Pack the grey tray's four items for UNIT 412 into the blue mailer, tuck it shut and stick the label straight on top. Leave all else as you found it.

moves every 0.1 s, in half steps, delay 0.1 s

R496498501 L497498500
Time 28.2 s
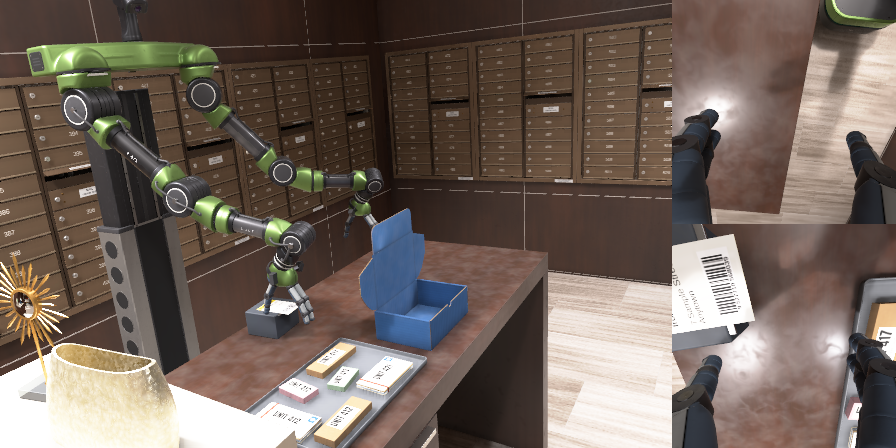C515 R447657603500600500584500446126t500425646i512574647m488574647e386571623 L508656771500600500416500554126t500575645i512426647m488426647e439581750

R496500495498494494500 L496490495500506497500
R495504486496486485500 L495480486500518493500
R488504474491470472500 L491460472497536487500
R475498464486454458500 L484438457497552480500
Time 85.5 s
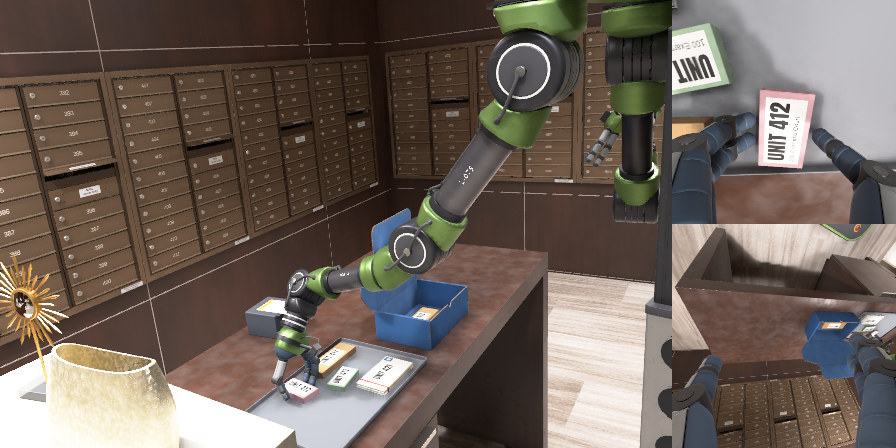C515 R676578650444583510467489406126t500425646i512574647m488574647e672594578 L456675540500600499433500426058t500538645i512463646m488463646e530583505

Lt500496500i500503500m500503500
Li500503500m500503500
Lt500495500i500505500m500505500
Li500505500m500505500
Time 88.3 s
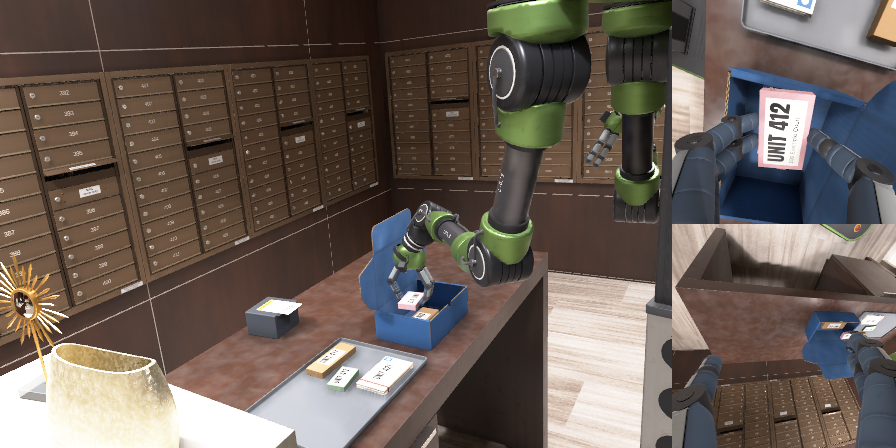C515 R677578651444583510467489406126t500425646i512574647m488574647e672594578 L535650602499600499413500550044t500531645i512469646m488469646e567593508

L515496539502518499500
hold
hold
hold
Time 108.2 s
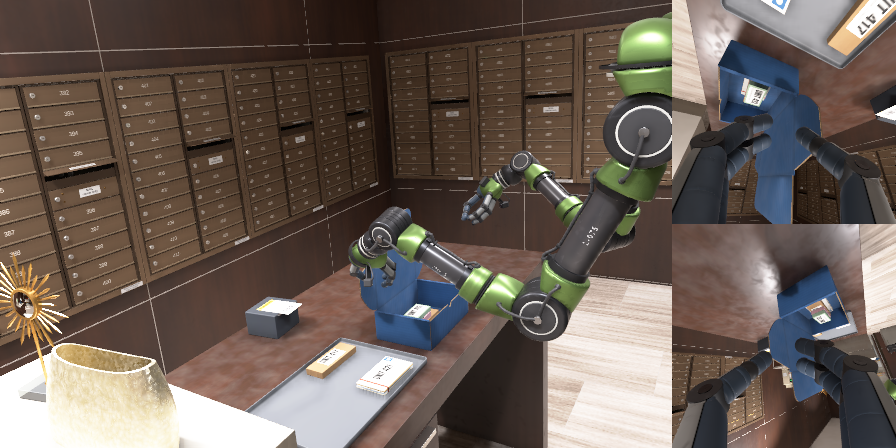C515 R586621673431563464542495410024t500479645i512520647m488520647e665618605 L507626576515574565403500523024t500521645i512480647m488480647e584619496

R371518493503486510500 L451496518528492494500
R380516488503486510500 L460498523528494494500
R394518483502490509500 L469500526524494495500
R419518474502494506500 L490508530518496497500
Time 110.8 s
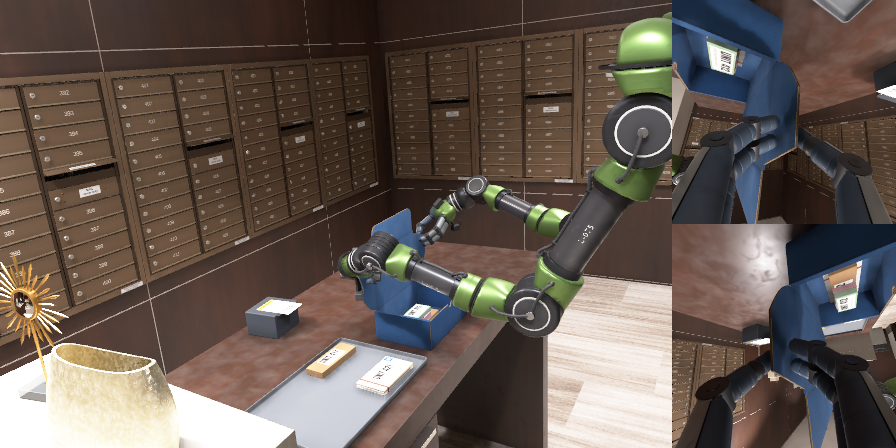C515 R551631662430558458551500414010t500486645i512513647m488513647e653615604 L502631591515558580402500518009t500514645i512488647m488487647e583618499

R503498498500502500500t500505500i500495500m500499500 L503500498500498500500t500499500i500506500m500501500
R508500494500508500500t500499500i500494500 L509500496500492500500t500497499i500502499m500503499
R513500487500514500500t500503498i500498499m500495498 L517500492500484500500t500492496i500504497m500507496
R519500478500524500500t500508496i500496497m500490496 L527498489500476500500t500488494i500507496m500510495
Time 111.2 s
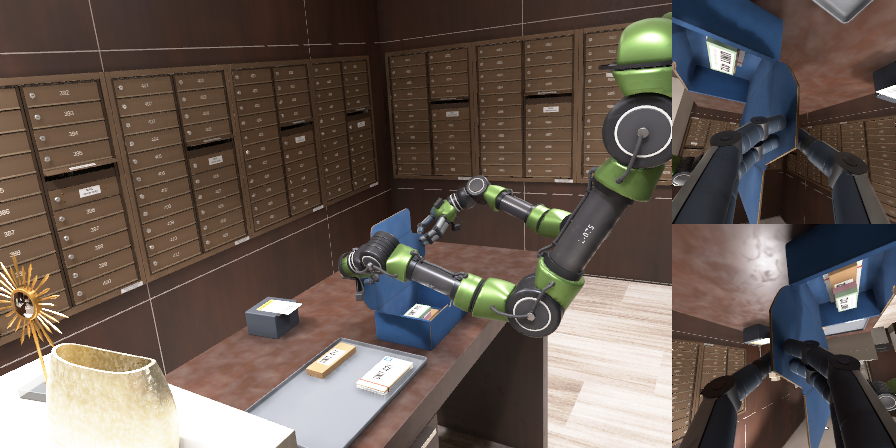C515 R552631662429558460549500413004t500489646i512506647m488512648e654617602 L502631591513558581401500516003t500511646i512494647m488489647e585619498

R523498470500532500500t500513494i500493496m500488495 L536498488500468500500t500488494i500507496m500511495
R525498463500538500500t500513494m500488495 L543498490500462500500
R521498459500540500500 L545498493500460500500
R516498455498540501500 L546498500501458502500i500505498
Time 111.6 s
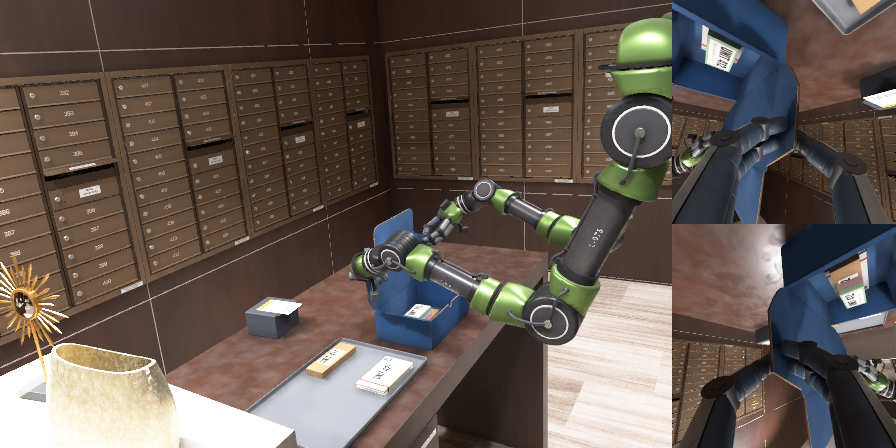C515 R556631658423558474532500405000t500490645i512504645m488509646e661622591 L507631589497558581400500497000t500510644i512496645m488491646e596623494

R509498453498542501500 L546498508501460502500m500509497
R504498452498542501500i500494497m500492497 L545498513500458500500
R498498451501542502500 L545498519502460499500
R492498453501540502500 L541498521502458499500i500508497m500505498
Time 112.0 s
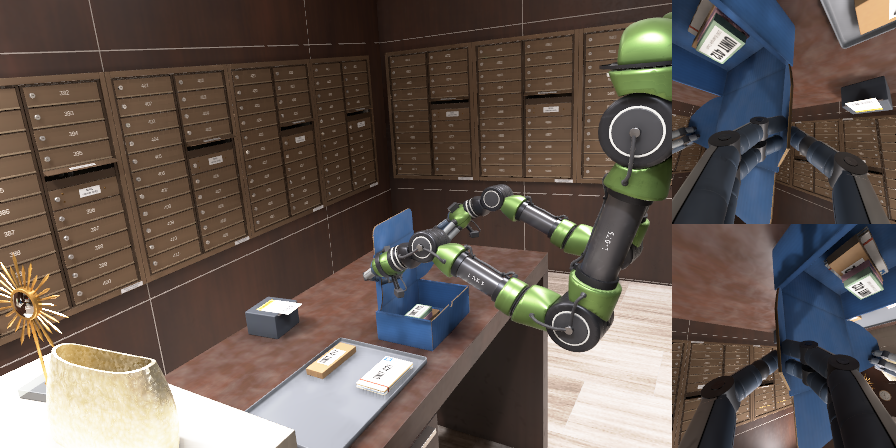C515 R557631651419558494508499400000t500491644i512506646m488506646e666625581 L514631589478558578404500473000t500509644i512494645m488494646e604625493

R488498454501540502500i500491496m500495498 L539498525501460502500
R487500457501536502500 L535500526501462502500t500490496i500510495m500504498
R490502460501532502500i500489495m500496498 L533502523501468502500
R499506466501524502500 L531506514501476502500
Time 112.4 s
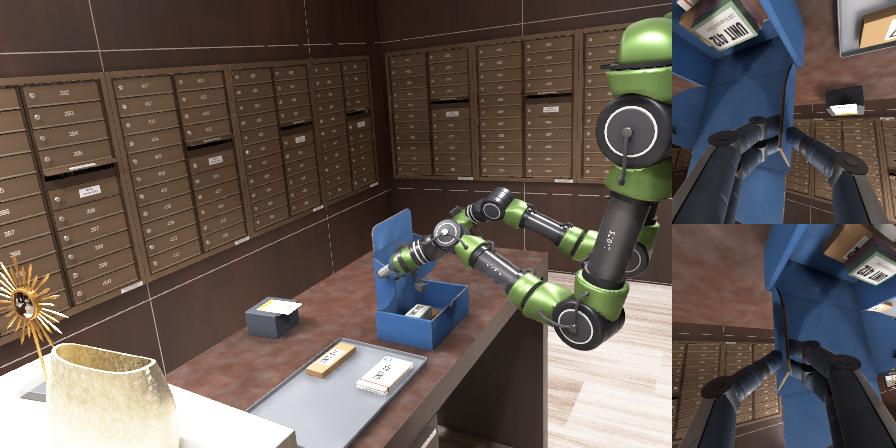C515 R556631645419557513485500401000t500491644i512508646m488505645e668626576 L520631593460557571413500451000t500509644i512492646m488495645e607625495

R506510468502516503500 L532510506502484503500
R517518469504510505500t500510496i500487494m500497499 L534518494504490505500i500513494m500502499
R524524469504504505500 L536524488504496505500
R528530471504500505500i500485493m500498499 L537530482504500505500
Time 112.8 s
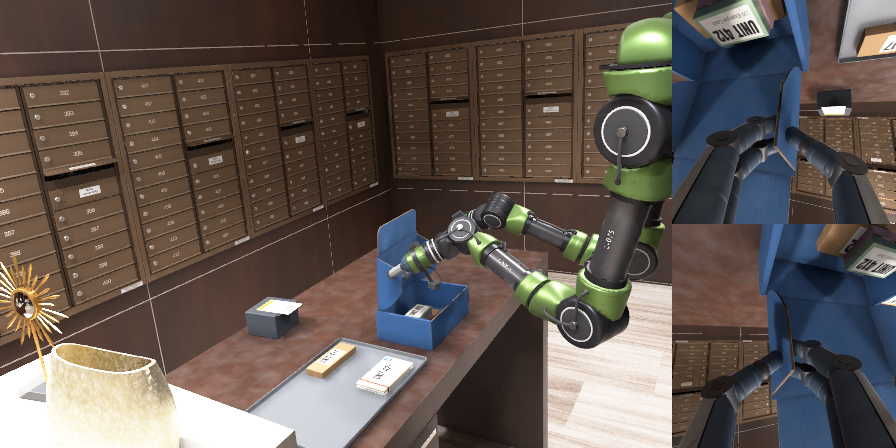C515 R557633640420555522474501403000t500491644i512509647m488505645e673627572 L525633593451555568418499442000t500509644i512491647m488495645e610626493

R529536473504498505500 L535536480502502506500i500515493
R529540475504498505500 L534540482502502506500
R527544477504498505500 L531544481502502506500
R526546478504498505500 L528546484504502505500
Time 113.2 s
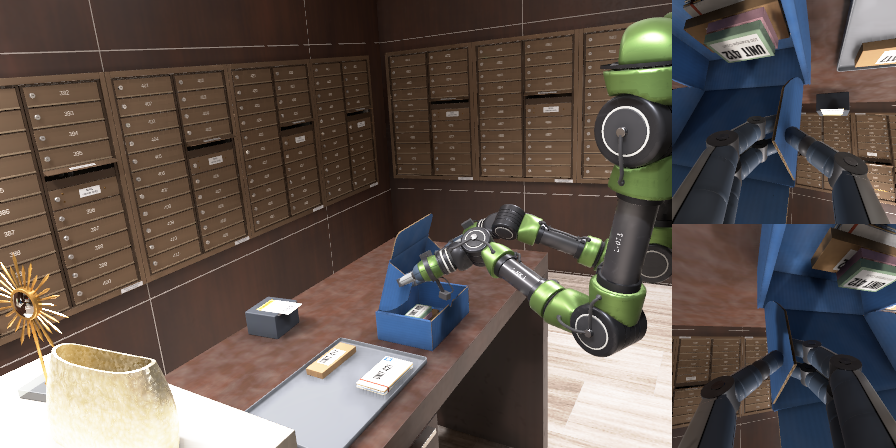C515 R563638636418552524474503403000t500492644i512510647m488505645e681628568 L530638590449551569419497442000t500509644i512491647m488495645e615627487

R524548482504498505500i500483491 L525548483504504505500t500491497i500516492m500501500
R522550486504494505500 L521550484504506505500
R520548490504492505500 L517548482502508506500
R518542494504492502500 L512542486501508504500t500492497i500517491m500502499
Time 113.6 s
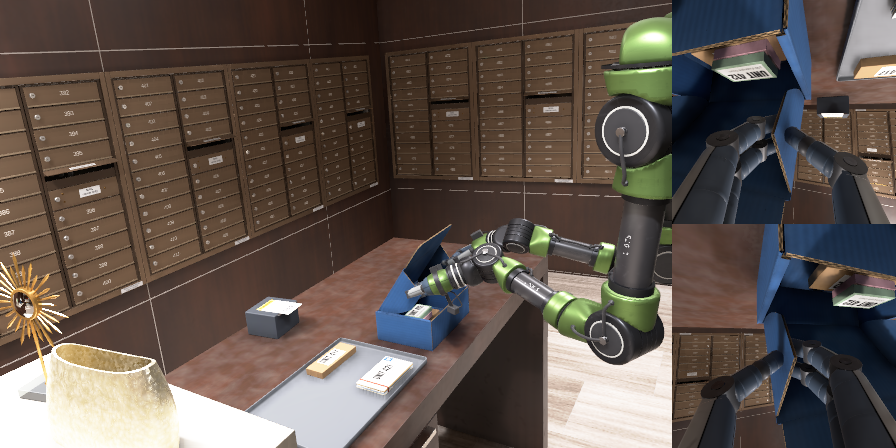C515 R567645634415548524475504403000t500492644i512510647m488505645e687628565 L534645587448548571418496443000t500508643i512491647m488494645e618628480

R512532496504494502500 L509532488
R508520497 L505520494500504500500
hold
L502504499500502500500
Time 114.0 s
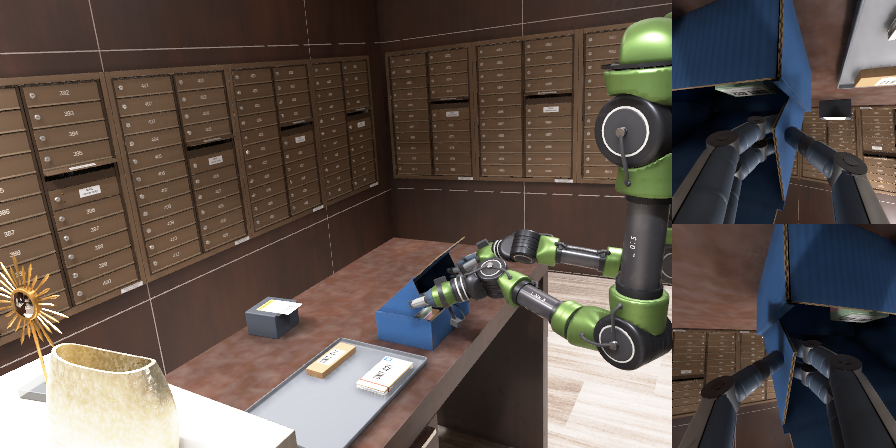C515 R569650633414546522478505403000t500492644i512509647m488506645e689628564 L535650585449546573417495445000t500508643i512491647m488494645e619628478

Rt500508497i500482490m500498500
hold
Lt500493498i500518491
Lt500495498i500513493m500501499
L504502499t500498499i500505498m500501500
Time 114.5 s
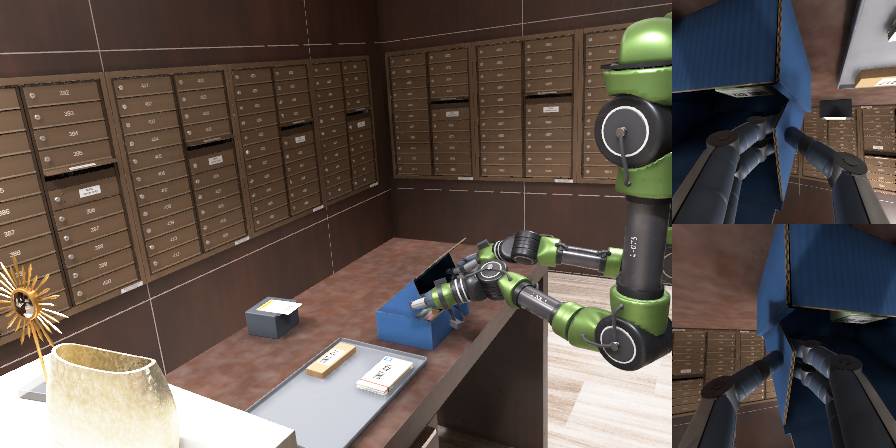C515 R569650633414546522478506403000t500492644i512509647m488506646e690627564 L535650585450546573416495446000t500508644i512491647m488494645e619628477

Lt500501500i500499500m500499500
L504502499t500502500i500497500m500498500
L504502499t500503500i500496500m500496500
L508500497t500503500i500495500m500495500
L511498491t500511501i500490500m500488501
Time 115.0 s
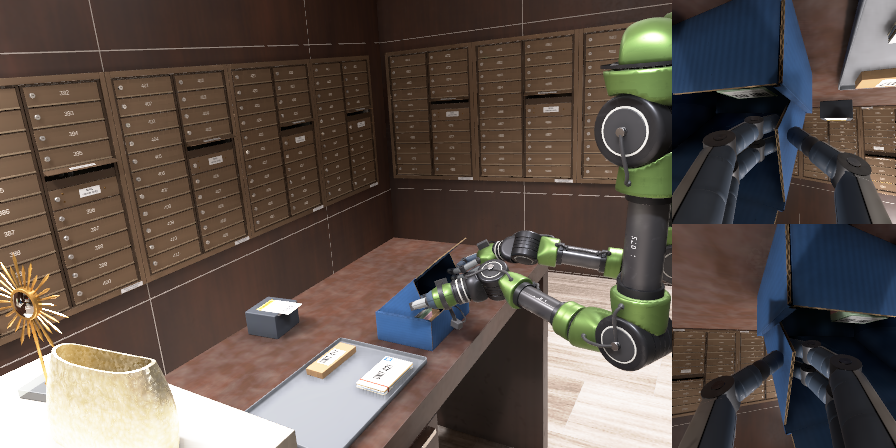C515 R569650633414546522478506403000t500492644i512509647m488506646e690627564 L536650585450546573416495446005t500512644i512488647m488492645e620628477

L521494481t500513501m500489501
L534490469t500511501
Rt500507498m500498499 L547480456504496495500t500502501
L560470447510492487500t500498500m500498500
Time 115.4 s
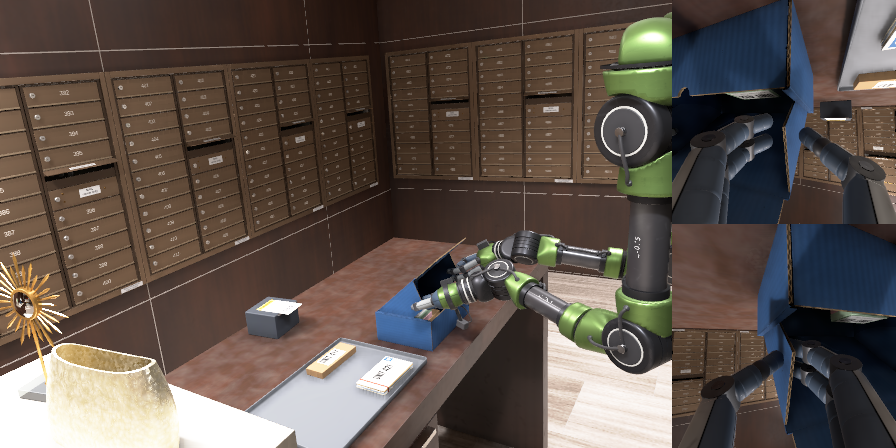C515 R569650633414546522478505403000t500492644i512509647m488506646e690627564 L540649581450546573416495446028t500525645i512480647m488481646e621628474

L569454439521486474500
L577442439529480463500
L580430454540474447500
L580428476547470436500
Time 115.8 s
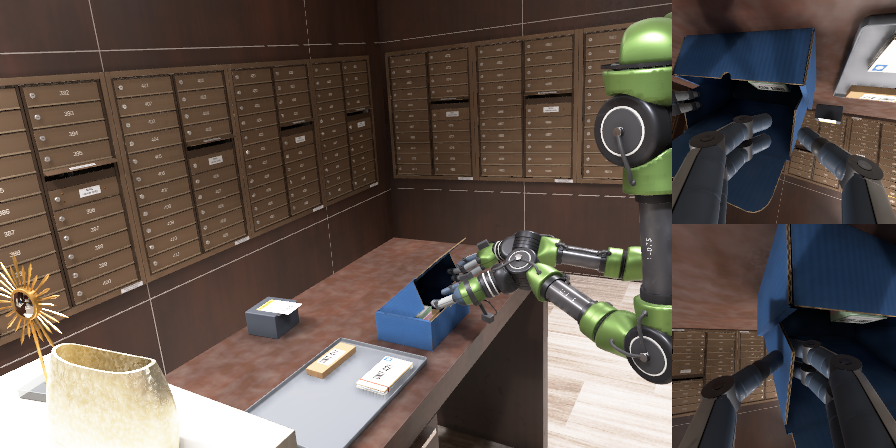C515 R569650633414546522478505403000t500492644i512509647m488506646e690627564 L551642572450545574422515439026t500523645i512479647m488479646e626627463

L572430508554468429500
L564434537559466425500
L553440566560466424500
L544444584560466421500
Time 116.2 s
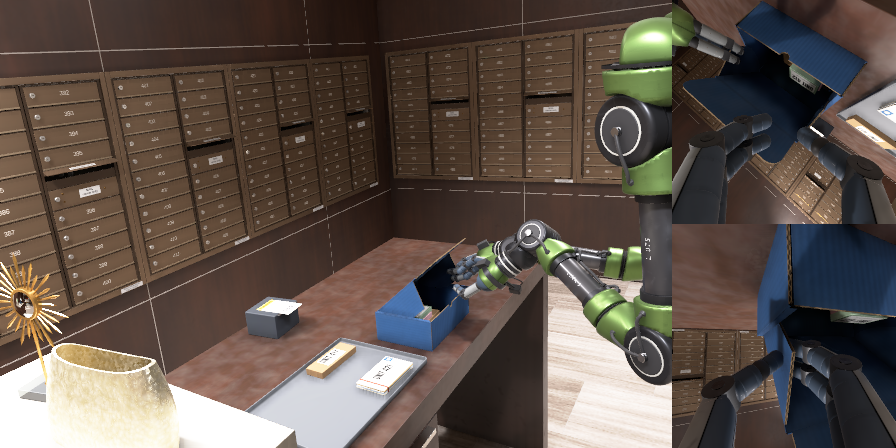C515 R569650633414546522478505403000t500492644i512509647m488506646e690627564 L563630573453540579450562439026t500522645i512479647m488479646e625627462

L538446599559466422500
L533448606558466421500
L527454605551468426500
Rm500499500 L518462597545472433500
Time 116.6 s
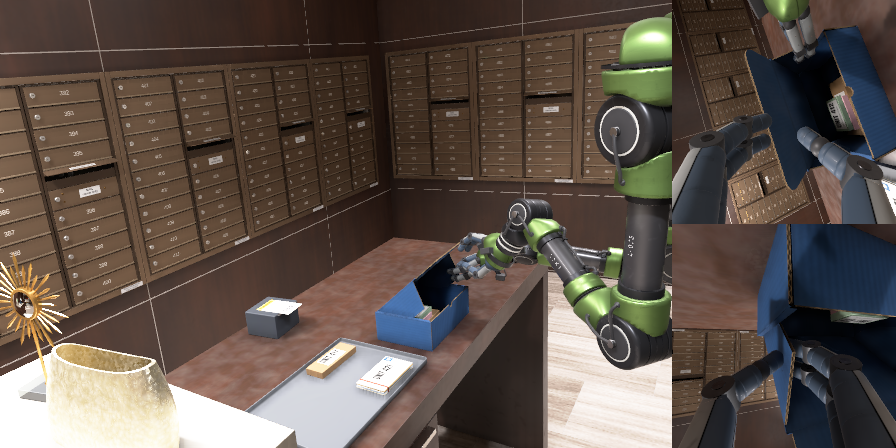C515 R569650633414546522478505403000t500492644i512509647m488506646e690627564 L570621590453533582498592461026t500522645i512479647m488479646e620628477

L504482578534480452500
L488502557520488470500
L475520537509496486500
L471526525504500495500
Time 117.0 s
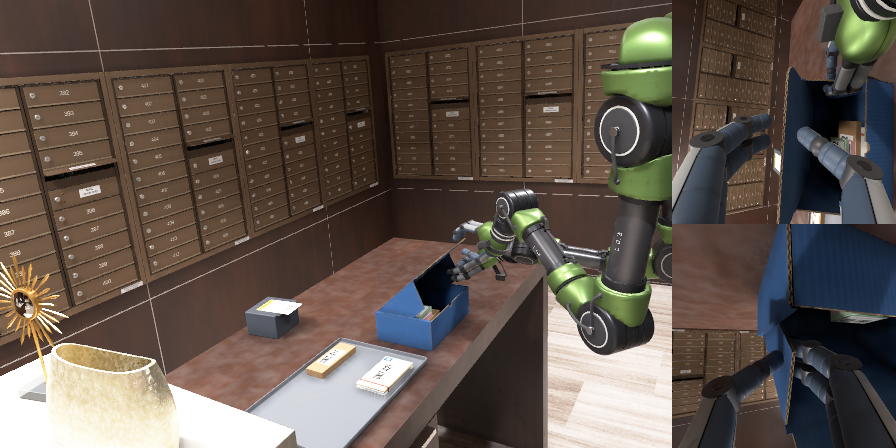C515 R569650633414546522478505403000t500492644i512509647m488506646e690627564 L570618603452531582527594480026t500522645i512479647m488479646e616627489

L473524518
L480520510
hold
L496504501
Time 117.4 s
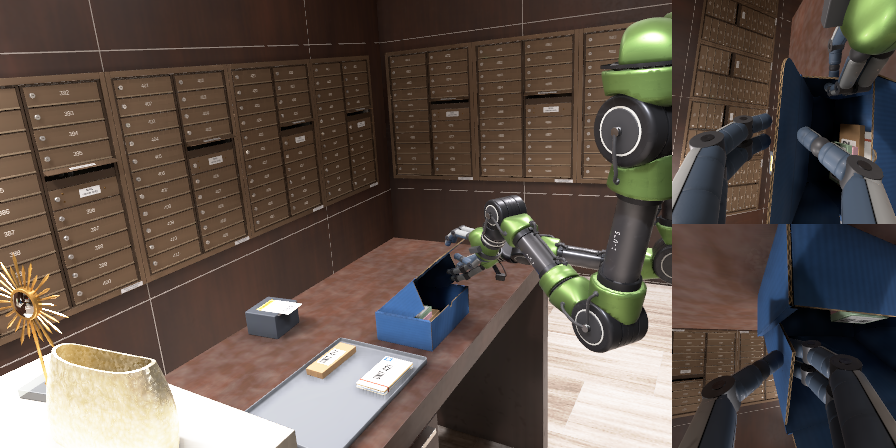C515 R569650633414546522478505403000t500492644i512509647m488506646e690627564 L566623607453531583528594481026t500522645i512479647m488479646e614626491

hold
hold
hold
Rt500505498i500487493 L499498496t500496500i500505499m500504500
Rt500502500i500495498m500499500 Li500506499
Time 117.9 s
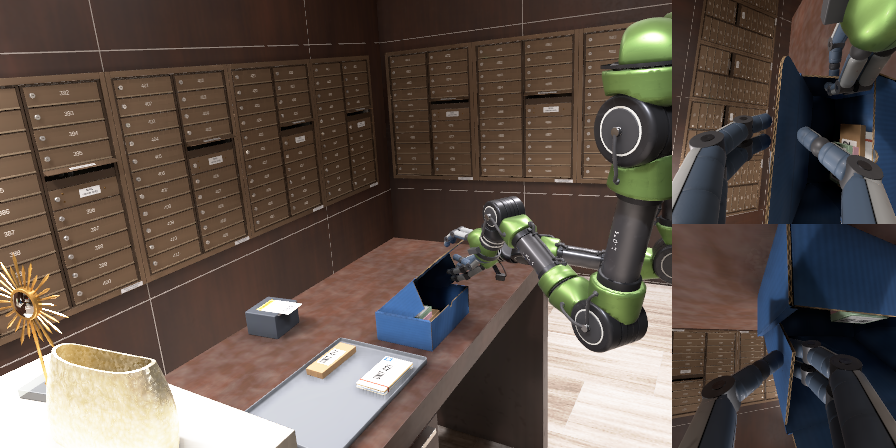C515 R569650633414546522478505403000t500492644i512509647m488506646e690627564 L565623607453531583528594481025t500522645i512480647m488480646e614626492

R500502497t500499500i500501500m500501500 L499498496t500496500m500504500
R502502496t500498500i500502500m500502500 Lt500496500i500505500m500504500
R506500495t500497500i500503500m500504500 L499498496t500496500i500504500m500504500
R513498490t500496500i500504500m500505500 Lt500496500i500504500m500504500
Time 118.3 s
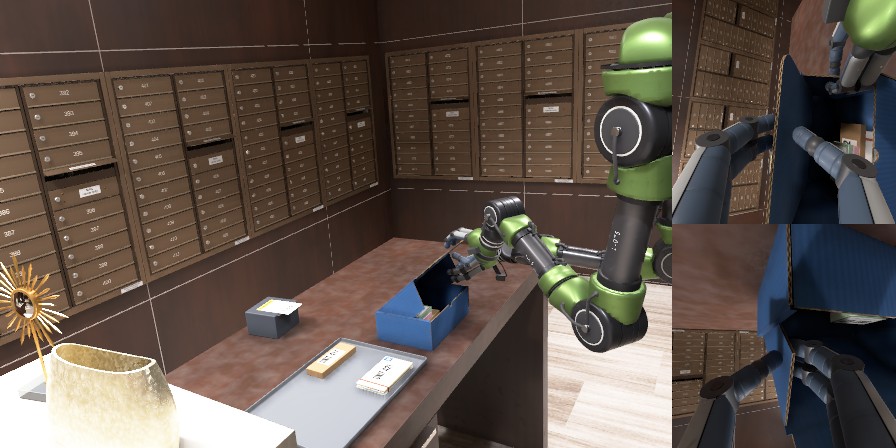C515 R569651633414546522478505403003t500490644i512511647m488507647e690627564 L565623607453531583528594481015t500517645i512485646m488484646e614626491

R528492484t500492501i500506500m500509500 Lt500496500i500505500m500504500
R545488476499498498500t500494501 Lt500496500i500499500m500504500
R560478469496498488500 Lt500496500i500499500m500504500
R570468467492496476500 Lt500496500m500505500
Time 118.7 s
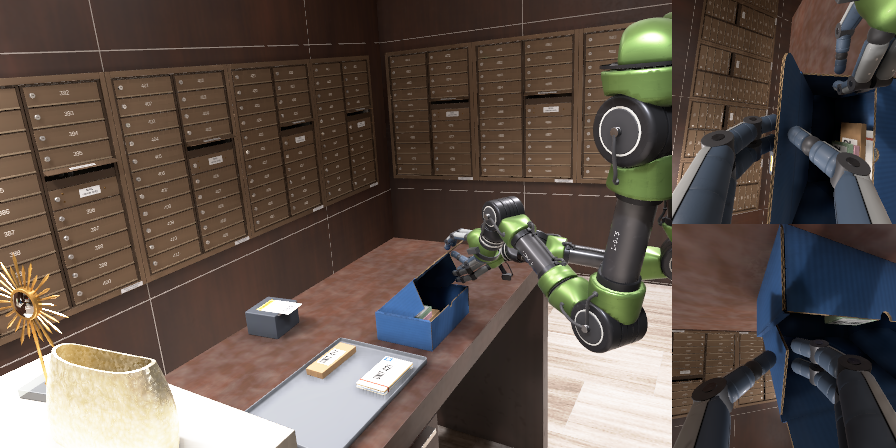C515 R574650630414547521479505402016t500483645i512516647m488516646e694627562 L565623607453531583528594481007t500512645i512487647m488489646e614626491

R569452472482488461500 Lt500496500m500505500
R556442485472478451500 Lt500496500m500501500
R523440520468470451500 Lt500499500i500501500m500501500
R487446555468466459500 Lt500490495i500510497m500509496
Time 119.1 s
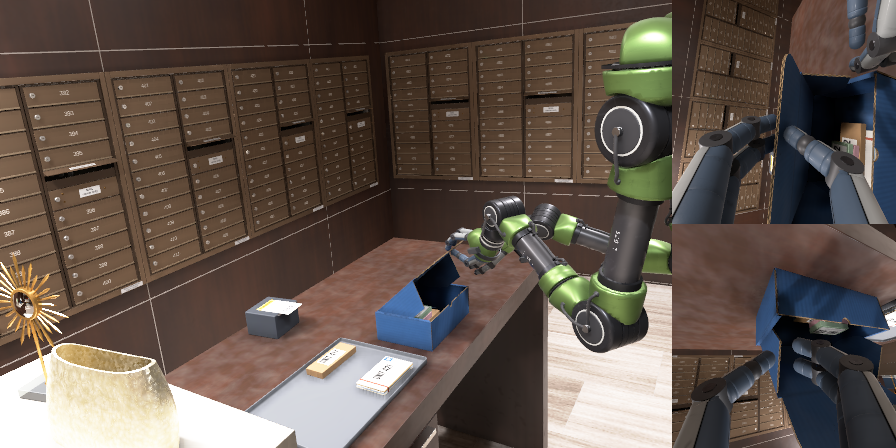C515 R585642627426567510486498401018t500482645i512517647m488517647e697626559 L565623606453531583528594481002t500508645i512486647m488491647e614626491

R452458585473468468500 Lt500480488i500518492m500519491
R428470593478472474500 Lt500474482i500523488m500525486
R410484586482476476500 Lm500523487
R399496572485480477500 Lt500476485i500522489m500524487
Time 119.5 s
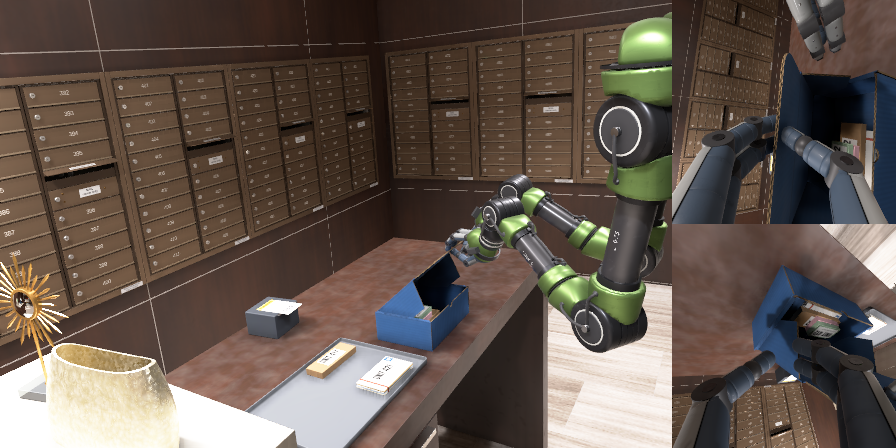C515 R577636640440579485502484401018t500482645i512517647m488517647e673627576 L565623607453531582528594481000t500505643i512489646m488493646e614626491

R388508555487482477500
R381518538490484477500
R377528521493486478500
R378538505495488476500
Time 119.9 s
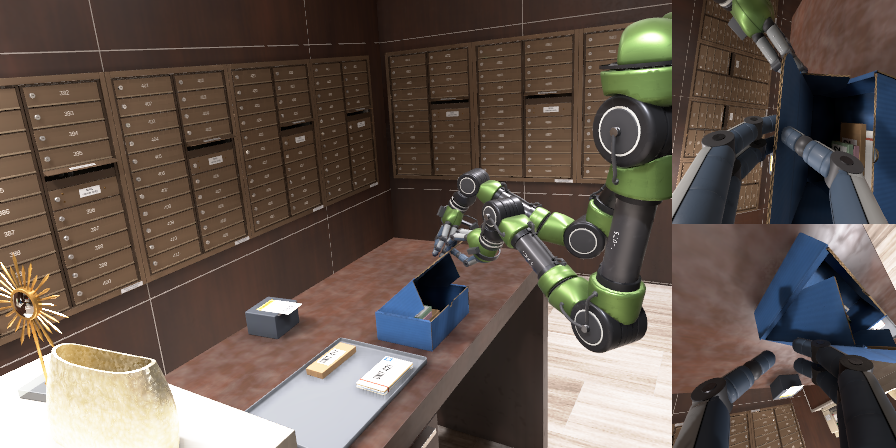C515 R558639649454585472510474404018t500482645i512517647m488517647e651618594 L565623607453531582528594481000t500505643i512489646m488493646e614626491

R380546488496490478500
R381550475497490480500
R383552466497492482500
R391554460499492486500
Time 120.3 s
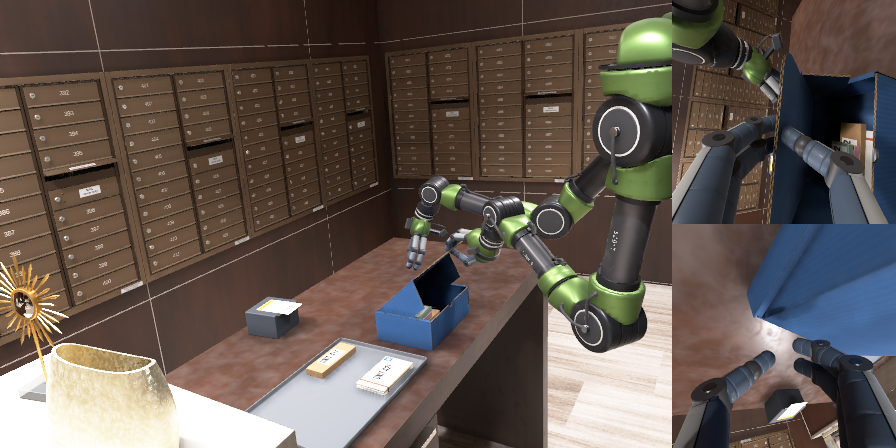C515 R535648647470589466514469406018t500482645i512517647m488517647e627601603 L565623607453531582528594481000t500505643i512489646m488493646e614626491

R416558459500494487500
R442558461501496492500
R475556471502498496500
R500548477
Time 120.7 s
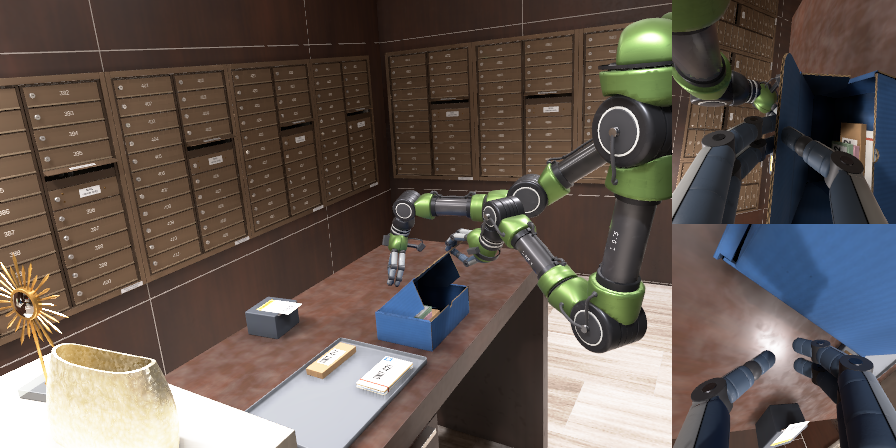C515 R523658641477590464515467407018t500482645i512517647m488517647e615588604 L565623607453531583528594481000t500505643i512489646m488493646e614626491

R513534485
R517516487 L502498499501500502500
L502500499507500510500
R508500494 L502502496513500520500
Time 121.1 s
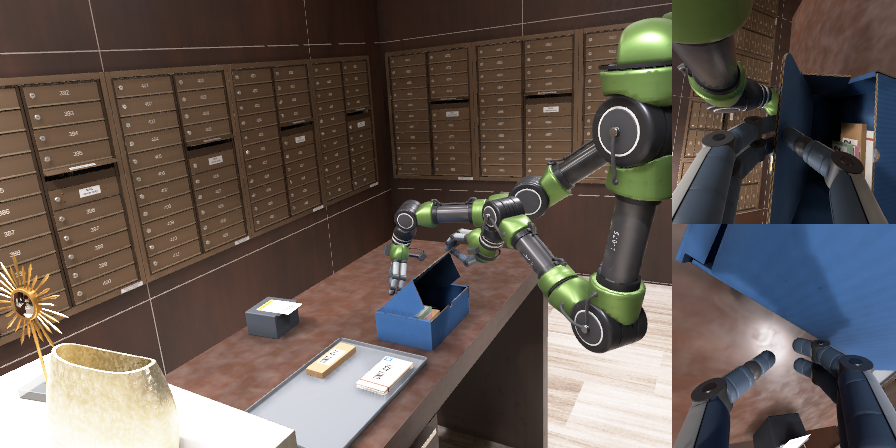C515 R525662639476591465515468406017t500482645i512517647m488517647e617592602 L565623607452530583527594482000t500505643i512489646m488493646e615627491

L504508495521500531500t500477486i500523488m500524486
Ri500501499 L505514494527500542500
R505502496 L510520493530500545500
R506502495i500501500 L511524491530500545500
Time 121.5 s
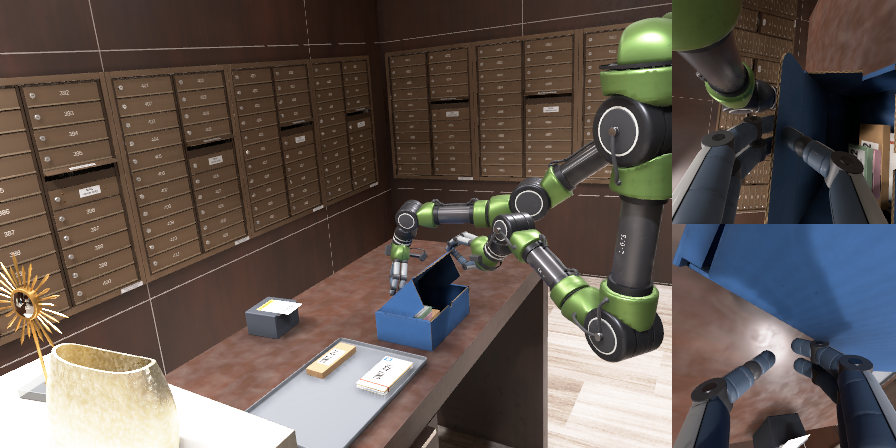C515 R525662639476591465515468406017t500482645i512516646m488517647e617592602 L565624606448508585507600495000t500505643i512488646m488493646e619628481

L510526493526500538500
R508504494i500503501 L510530493521500531500
R511506494 L510532493515500523500
R512506493 L508536494509500516500
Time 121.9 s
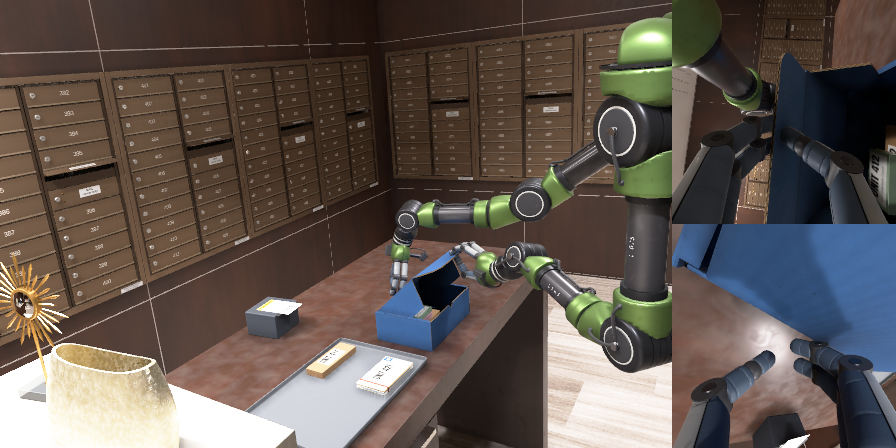C515 R526662639476591465514468406016t500482645i512515646m488517647e617592602 L567628605449486585488599509000t500505643i512488646m488493646e621628473

R512508493i500504501 L505538496t500478487i500525486
Ri500506502 L500542500498500501500
R511510494 L495544504
Ri500508502 L492544506496498495500
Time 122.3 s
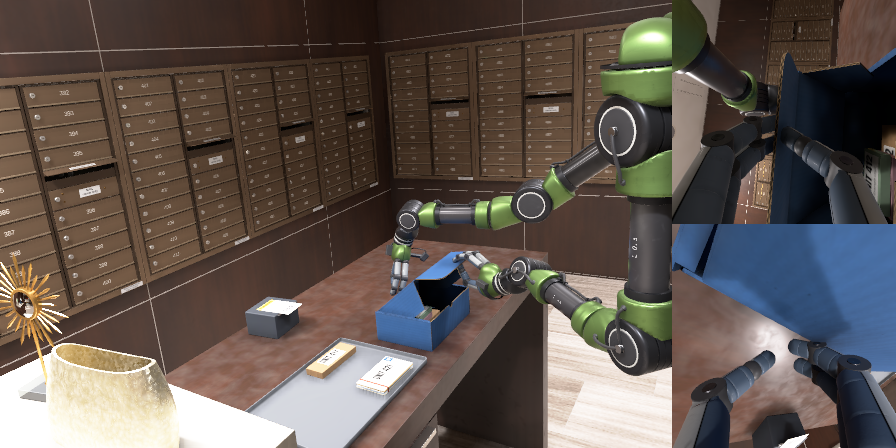C515 R526662638476591465514468406015t500482645i512513645m488517647e618593601 L568633604450483585485598511000t500504643i512489645m488492646e621628472

Ri500509503 L487542510500498500500i500522489m500526485
Ri500510503 L484540509502498503500
Ri500510503 L483536511504500509500i500519491m500528485
Ri500511502 L484528509506500508500
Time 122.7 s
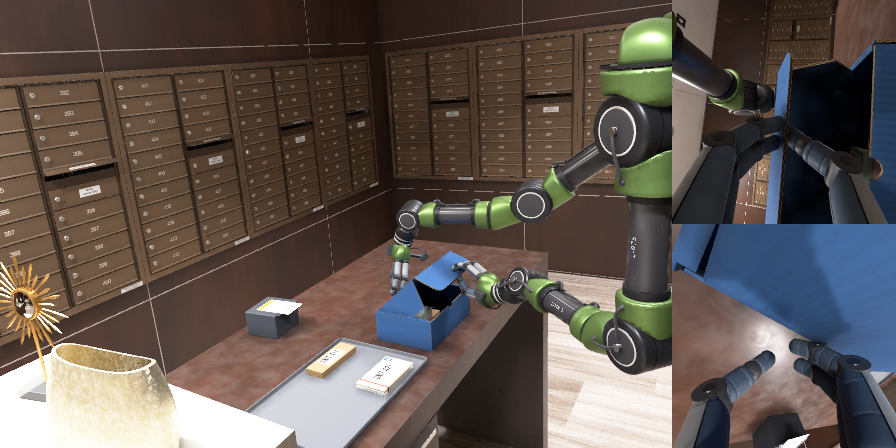C515 R526662638476590465514468406016t500482645i512514646m488517647e618593601 L566640605450481584482598512000t500506644i512493644m488491646e621628473

Ri500511502 L490518507t500476485i500516492
L494512505501500502500
Ri500512503 Lt500475484m500528485
L497506502
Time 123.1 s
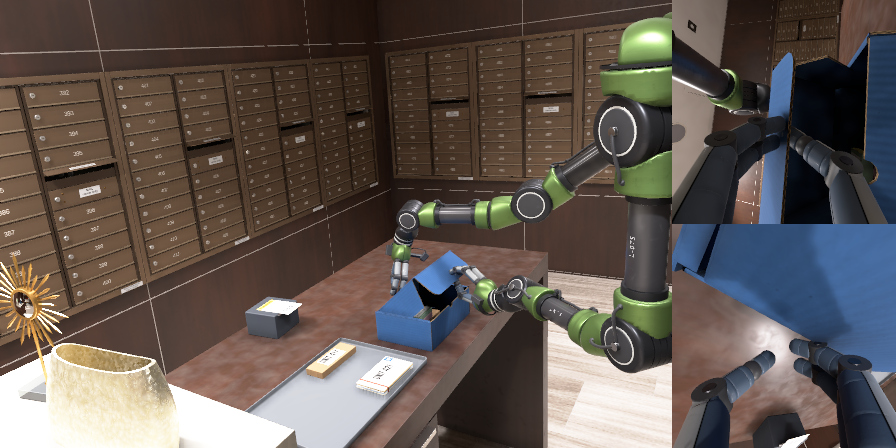C515 R526662638476590465514468406016t500482645i512514646m488517647e618593601 L565642606451476584478597515000t500507644i512493644m488490646e621628474

Ri500513503
Ri500513503 Lt500481489i500512495m500523489
Ri500514503 L497508502t500493497i500504498m500508497
L497514502498500494500t500501500i500499500m500499500
Ri500514503 L495518504496498491500t500502500i500498500m500498500
